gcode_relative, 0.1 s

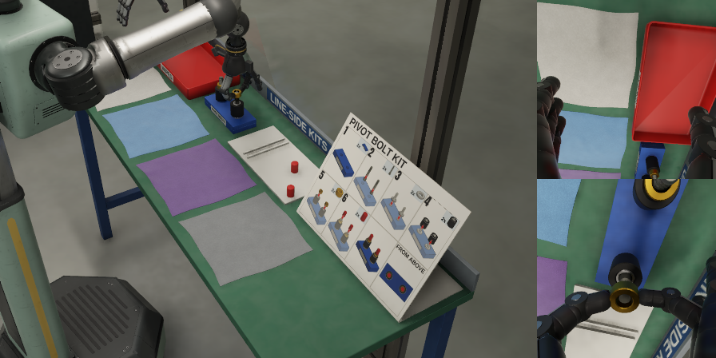R 620 -122 103, 0 1 -100, 99 16 0, 22, tips 0 -23 129, 23 85 143, 0 17 130, -23 78 145. L 597 302 221, -1 0 -100, 98 -20 -1, 126, tips 0 76 145, 23 -74 147, 0 -74 147, -23 -74 147. Base. Camera -494 -1448 1224, 52 56 -64, 73 -68 0

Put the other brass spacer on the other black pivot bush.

T1 G91 G1 X0.4 Y-0.6 Z-1.8 A0.0 B0.0 C0.0 S7.6
